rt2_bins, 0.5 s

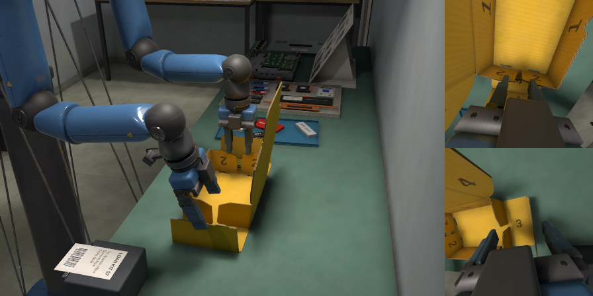R 456 -219 102, 26 20 -94, -1 -98 -21, 94. L 458 84 82, 3 0 -100, -100 0 -3, 42. Base. Camera 697 -961 657, -23 85 -47, 97 25 -2

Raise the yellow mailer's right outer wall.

0 128 146 104 128 128 128 0 127 128 127 129 139 128 154 128 128 128
